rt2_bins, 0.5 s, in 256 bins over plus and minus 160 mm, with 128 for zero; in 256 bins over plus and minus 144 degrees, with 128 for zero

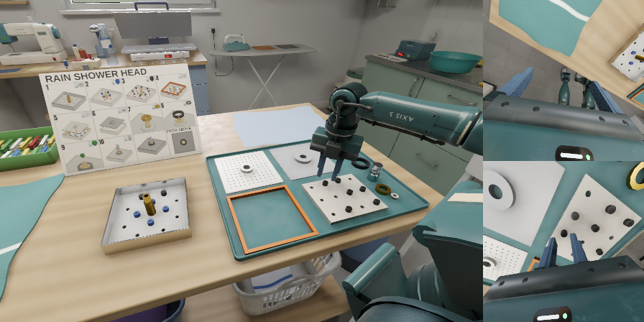R 363 -511 56, 0 0 -100, -90 -43 0, 26. L 480 244 253, 0 0 -100, 0 -100 0, 110. Base. Head -35 36. Camera 101 -50 443, 67 -46 -59, -57 -82 0

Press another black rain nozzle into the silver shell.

0 128 126 109 128 128 128 194 128 128 128 128 128 128 0 128 128 128 128 128
